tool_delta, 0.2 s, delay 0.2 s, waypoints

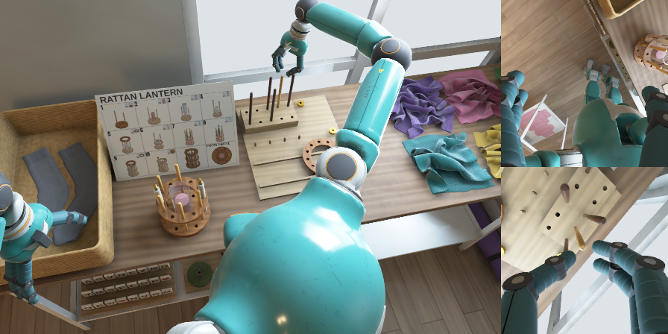R 147 930 951, -17 99 0, -80 -14 58, 18, tips 0 -18 145, 12 17 147, -12 17 147. L -317 665 219, 0 100 1, 39 -1 92, 126, tips 0 75 145, 12 -74 147, -12 -74 147. Base. Camera 1162, 3 85 52, 100 -4 0

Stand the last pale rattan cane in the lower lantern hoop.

R497496526500500500500t500500500i500501500m500500500 L500500500500500500500 B500500500
